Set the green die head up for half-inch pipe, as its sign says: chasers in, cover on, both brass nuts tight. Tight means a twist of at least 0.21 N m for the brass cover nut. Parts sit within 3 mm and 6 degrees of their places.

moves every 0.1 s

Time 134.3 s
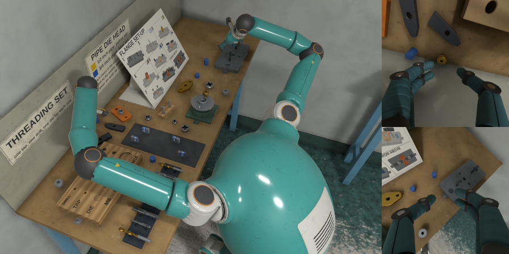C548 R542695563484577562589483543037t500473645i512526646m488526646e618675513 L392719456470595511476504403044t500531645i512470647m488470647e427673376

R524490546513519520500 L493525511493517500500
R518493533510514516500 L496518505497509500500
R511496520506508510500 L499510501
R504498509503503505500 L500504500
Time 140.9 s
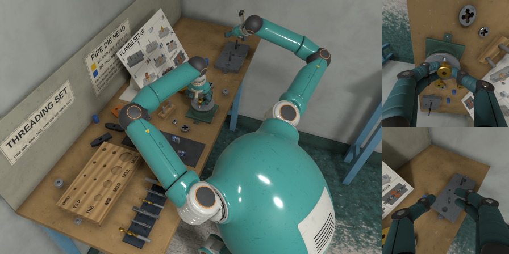C548 R548692576482564574597499525037t500473645i512526646m488526646e626679509 L506714487506595530402500521018t500518644i512482646m488482646e453668415

hold
Lt500488496i500512496m500510497
hold
hold
L500500501499500500500
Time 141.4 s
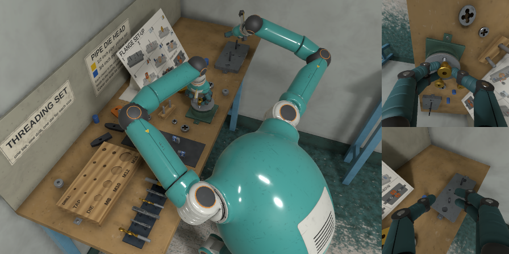C548 R548692576482564574597499525037t500473645i512526646m488526646e626679509 L506714487506595530402500521018t500519645i512483646m488483646e453668415

L500501502497500499500
L500503502496500499500
L500504502495500499500
L500504501
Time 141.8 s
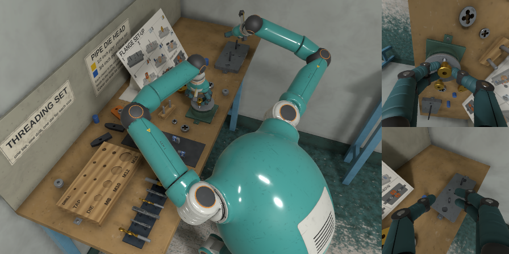C548 R548692576482564574597499525037t500473645i512526646m488526646e626679509 L506715488507597524402502521018t500519645i512483646m488483646e454669417

L500504500
L500505500499500500500
L499505500
L500504500
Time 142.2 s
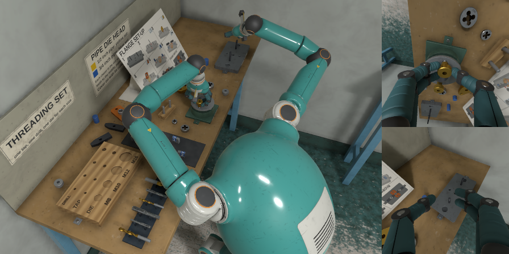C548 R548692576482564574597499525037t500473645i512526646m488526646e626679509 L506717488508597522402503521018t500519645i512483646m488483646e454670418

L500503500
hold
hold
hold
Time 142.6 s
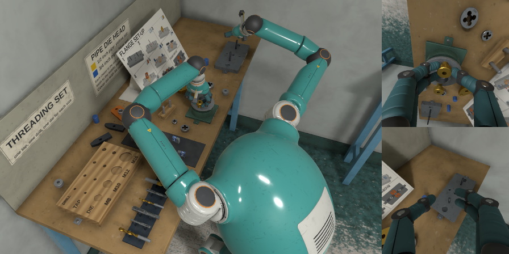C548 R549692576482564574597499525037t500473645i512526646m488526646e626679509 L506718488508597522402503521018t500518645i512483646m488483646e454670418

L499500501501511500500
L499500501501523500500
L499500502500529500500e498508502
L499500502500533500500
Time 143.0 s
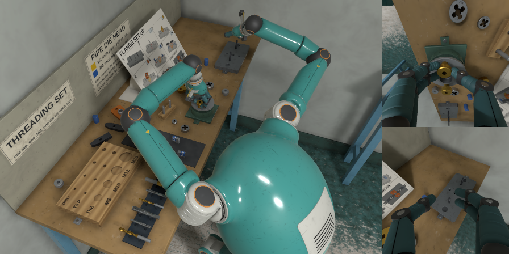C548 R548692576482564574597499525037t500473645i512526646m488526646e626679509 L506718488515597519415503552018t500518645i512482646m488483646e453673418

L499500502500534500500
L499500502500534500500
L499500503500535500500
L500500503500535500500e509506509
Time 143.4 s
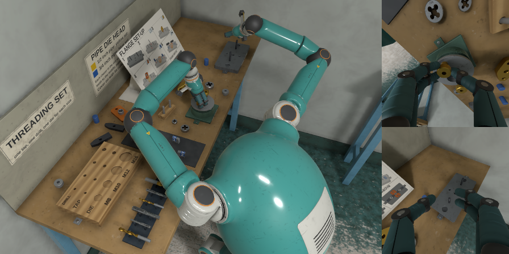C548 R549692576482564574597499525037t500473645i512526646m488526646e626679509 L506718488523597509452503588018t500518645i512482646m488482646e454678421

L500500503500534501500
L500500503501534501500
L500500503501535500500
L500500502500533500500
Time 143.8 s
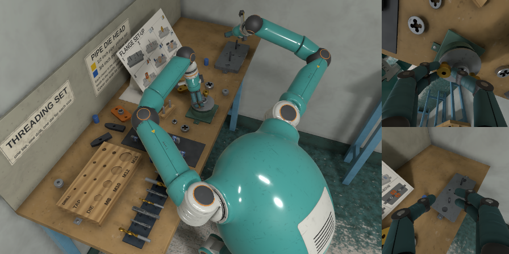C548 R548692576482564574597499525037t500473645i512526646m488526646e626679509 L506718489524597497502503600018t500517645i512482646m488482646e459681425

L500500502500520500500
L500500502500507500500
hold
hold
L500499501t500491497i500510497m500508498
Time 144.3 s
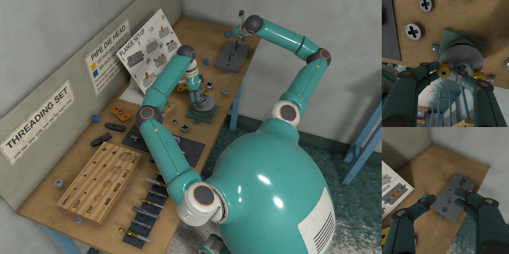C548 R548692576482564574597499525037t500473645i512526646m488526646e626679509 L506718489524597494514503599018t500517645i512482646m488482646e462681427

L500498501500498500500t500497499i500503499m500503499
L500497501500491500500t500501500i500499500m500499500e497493496
L501497500500482500500t500502500i500498500m500498500
L501497500501472501500t500503500i500497500m500498500
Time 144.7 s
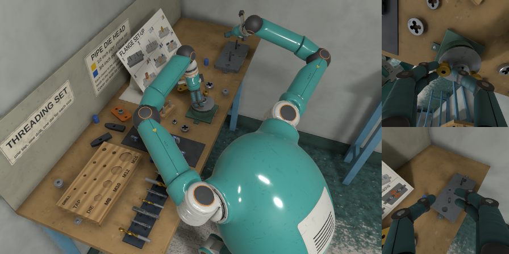C548 R548692576482564574597499525037t500473645i512526646m488526646e626679509 L506717489524597498495503600023t500519645i512479647m488479647e460680426

L500499499500464501500
L500500499500460501500t500502500
L500500499499460501500e492488490
L500500499499460501500t500501500
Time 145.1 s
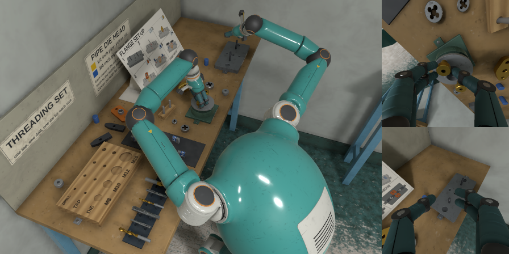C548 R548692576482564574597499525037t500473645i512526646m488526646e626679509 L506717489519598511441502580026t500521645i512477647m488478647e456676421

L500500499499460501500i500501500
L500500499499460501500
L500500499498461501500t500501500m500499500e505485497
L501500499498461500500i500500499
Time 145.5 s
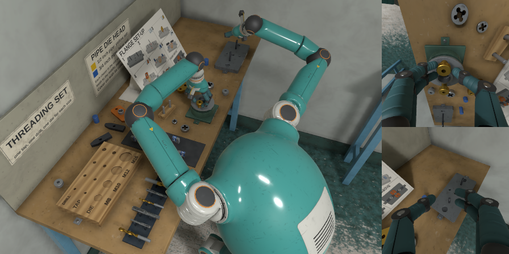C548 R548692576482564574597498525037t500473645i512526646m488526646e626679509 L506717488508598517406502533027t500522645i512478647m488478647e456671419

L501500499498460500500
L501500499498460500500
L501499499498460500500i500499501e513486502
L500499500499460500500t500501501
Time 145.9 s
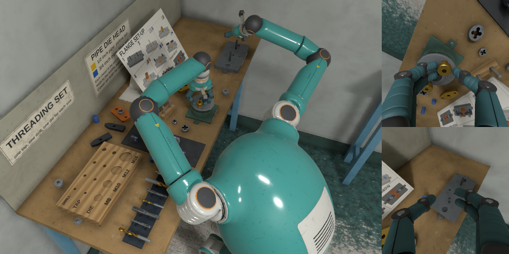C548 R548692576482564574597499525037t500473645i512526646m488526646e626679509 L506717488497599516404502474028t500523645i512477646m488477647e461665420

L500500500499460500500
L501501500498460499500e514491504
L501499500499460499500
L501499500499460499500
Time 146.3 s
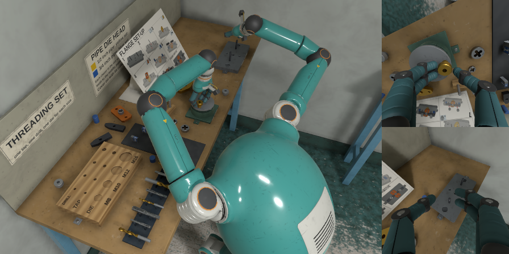C548 R548692576482564574597499525037t500473645i512526646m488526646e626679509 L507717488490599510435501424029t500524646i512477647m488477647e467661422

L500500500499460498500e513495504
L500500501499461498500
L501500501500461498500
L501500500500460498500e511495503
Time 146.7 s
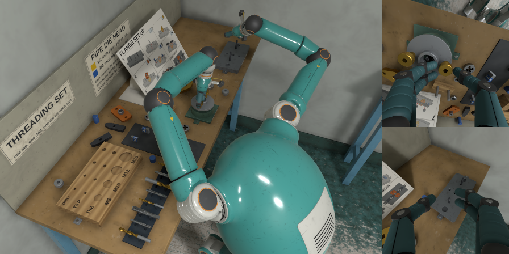C548 R548692576482564574597499525037t500473645i512526646m488526646e626679509 L507717488489599503489501401029t500524646i512477647m488477647e472660423

L500500500500460499500
L500499501500460499500
L500500501500460498500
L500500501501461498500e504497500
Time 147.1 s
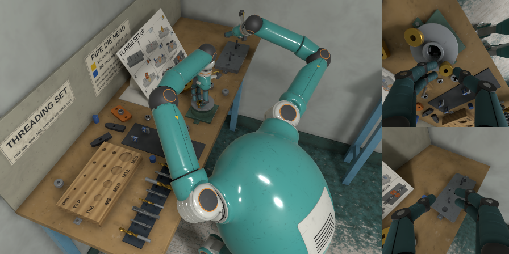C548 R548692576482564574597499525037t500473645i512526646m488526646e626679509 L507717488492600496548500412029t500524646i512477647m488477647e476659425

L500500500502461498500
L501500500502460499500
L500500501501460499500
L500500501501460499500e498502500
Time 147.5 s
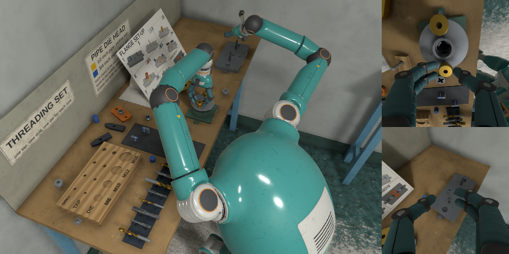C548 R548692576482564574597499525037t500473645i512526646m488526646e626679509 L507717488496600494589501454029t500524646i512477647m488477647e477658424

L500500501502460499500
L499500500502461499500e493503499
L499500500502461499500
L499501501502460499500
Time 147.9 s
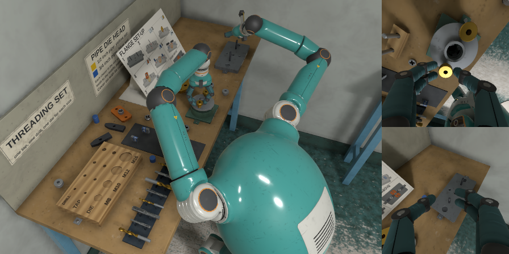C548 R548692576482564574597499525037t500473645i512526646m488526646e626679509 L507717488500600496599500512029t500524646i512477647m488477647e474658424

L500500501502460500500
L500499500502460501500e504490496
L500499500501461501500
L499500501501463500500
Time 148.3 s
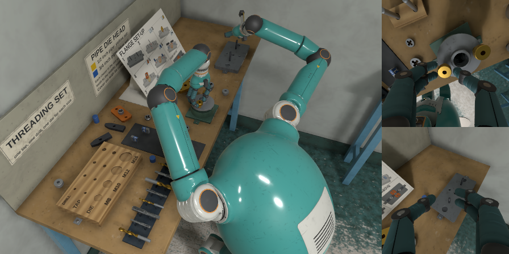C548 R549692576482564574597499525037t500473645i512526646m488526646e626679509 L507717489501600498576501565029t500524646i512477647m488477647e475655422

L499500501502465500500e512483494
L499499500501475501500e517480493
hold
L500500500500498500500
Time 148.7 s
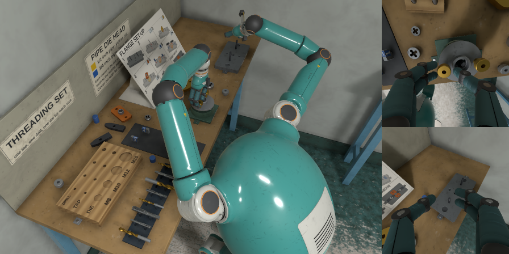C548 R549692576482564574597499525037t500473645i512526646m488526646e626679509 L507717489500600500554500584029t500524646i512477647m488477647e480649420

hold
Lt500497500i500502500m500502500
Lt500494500i500506500m500505500
L501501500500501500500m500505500
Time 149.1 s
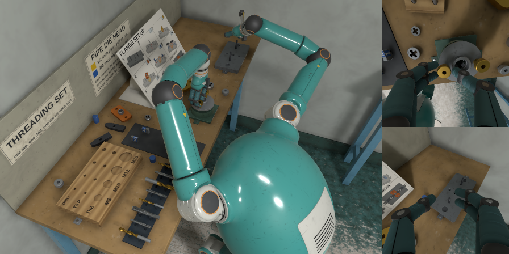C548 R548692576482564574597499525037t500473645i512526646m488526646e626679509 L507717489500600500554500584023t500520646i512480647m488479647e480649420

L501501500t500495500i500506500m500501500
L501501500500502500500t500496499i500502499m500504499
L501501499500508500500t500492496i500505497m500508497e493506501
L502501499500516500500t500490495i500507497m500510496
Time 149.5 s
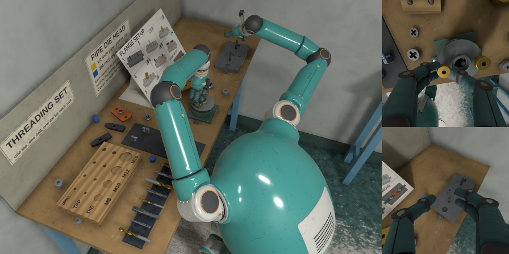C548 R549692576482564574597499525037t500473645i512526646m488526646e626679509 L507717489500600500561500579019t500518645i512483646m488480646e478650420

L501500499500530500500t500490496m500509497
L502500499500545500500t500488495i500508497m500510497
L502500498499553500500t500490496i500507498m500509497e486517505
L501500498499555500500t500488495i500508497m500510497
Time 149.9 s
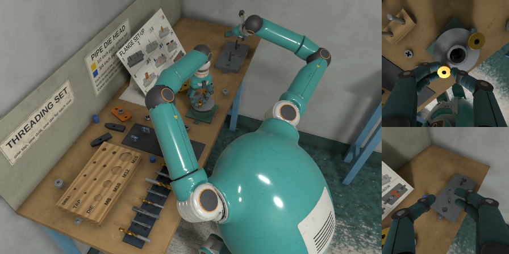C548 R548692576482564574597499525037t500473645i512526646m488526646e626679509 L508717488500600499597500524018t500518645i512483646m488481646e474656422

L501500498500555500500t500486495i500509497m500511497
L501500498500555501500t500485494i500510497m500512496
L500500498500556501500e494510502
L499500498500556500500
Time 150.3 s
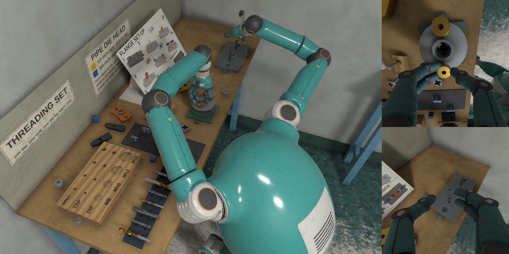C548 R549692576482564574597499525037t500473645i512526646m488526646e626679509 L508717488500600500583500445018t500517645i512483646m488481646e470661424

L499500498500556500500e495507502
L498501498499555501500
L498501499500555501500
L498500500500555500500e496508502
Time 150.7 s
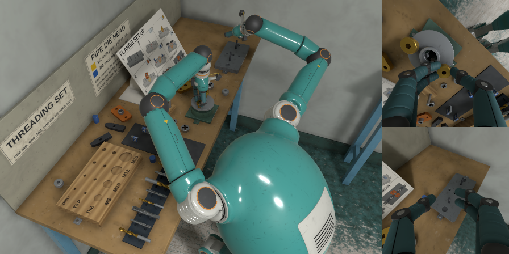C548 R549692576482564574597499525037t500473645i512526646m488526646e626679509 L508717487500600500515500401018t500517645i512484646m488481646e468665424

L498500500500556500500
L498501501500556501500e499503501
L498501501500555501500
L499500502500555501500
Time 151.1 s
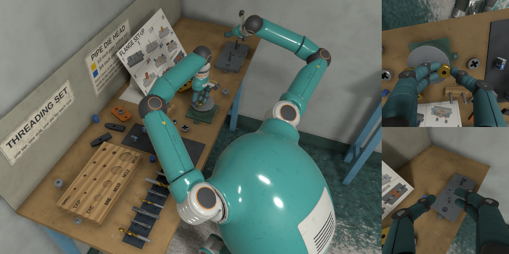C548 R549692576482564574597499525037t500473645i512526646m488526646e626679509 L507717487500600501437500422018t500517645i512484646m488481646e467668425

L499501503499555500500e499508502
L499501503500556500500
L500500503500556500500
L501501503500555500500e500508503
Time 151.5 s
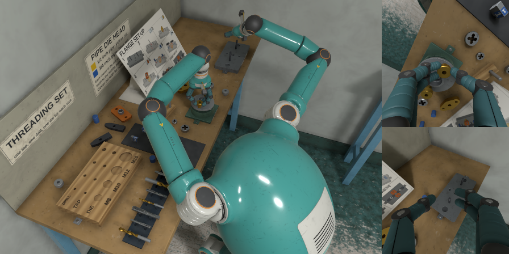C548 R548692576482564574597499525037t500473645i512526646m488526646e626679509 L506717487500600500400500494018t500517645i512484646m488481646e466672426

L501501503500555500500
L502501503500556500500
L503501503500556500500e502504502
L503501503501556500500
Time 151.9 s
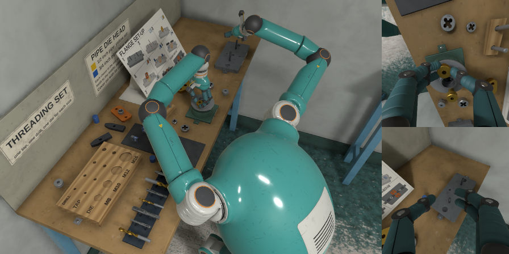C548 R548692576482564574597498525037t500473645i512526646m488526646e626679509 L506717488500600500428500570018t500517645i512484646m488481646e466674427

L504500502501556500500
L504501502500556500500
L505501501500556500500e503503503
L505500501500555500500e503502502
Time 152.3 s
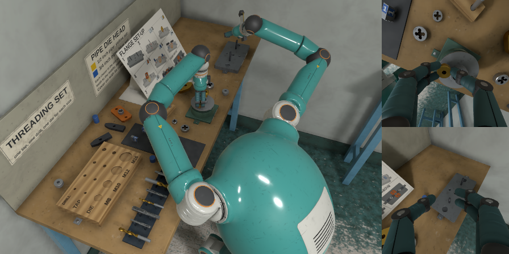C548 R548692576482564574597498525037t500473645i512526646m488526646e626679509 L506717488500600500503500600018t500517645i512484646m488481646e466677428

L505501500500539500500e503502503
L504501500500517500500
hold
hold
Lt500487495i500509497m500511497
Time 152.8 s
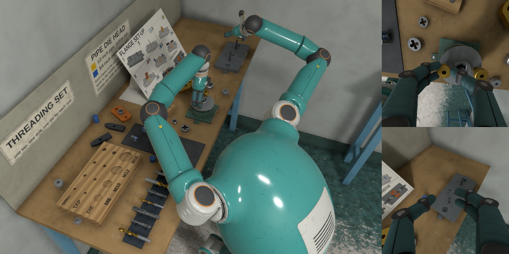C548 R548692576482564574597499525037t500473645i512526646m488526646e626679509 L506717489500600500528500596018t500517645i512484646m488481646e466677428

L504500500500498500500t500494498i500504499m500505499
L504500500500491500500t500501500i500499500m500499500
L503501500500481499500t500502500i500498500m500498500
L503501500500465499500t500503500i500497500m500497500
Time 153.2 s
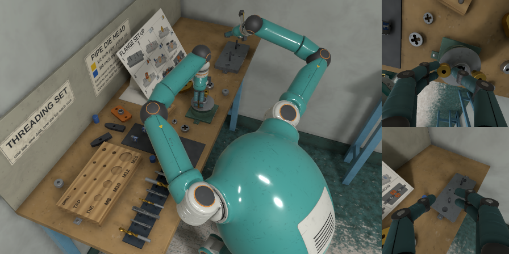C548 R548692576482564574597499525037t500473645i512526646m488526646e626679509 L507717489500600500508500600022t500519645i512481647m488479647e467677428

L501500500500451500500t500503500m500497500e499496497
L500500499500446500500m500499500
L499500499501445500500e498493497
L499500500501444500500
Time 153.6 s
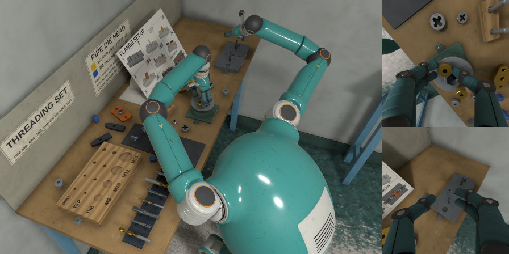C548 R548692576482564574597499525037t500473645i512526646m488526646e626679509 L507717488500600501433499575026t500522645i512479646m488477647e466675428

L499500499500444499500
L499500499500444499500t500501500i500498500e500493498
L500500499500444500500
L500499499500444500500t500501500
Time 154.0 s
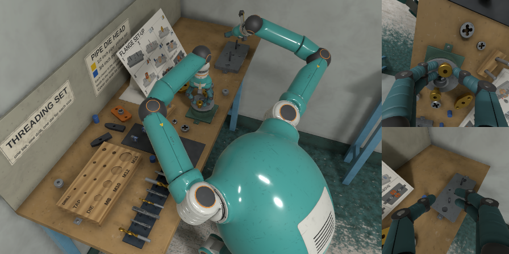C548 R548692576482564574597499525037t500473645i512526646m488526646e626679509 L507717488500600501400500500028t500523645i512478646m488477647e466672426

L500500499500444499500t500501500e501492498
L500500499500444499500
L500500499500444500500t500501500
L500500500500445500500e503490497
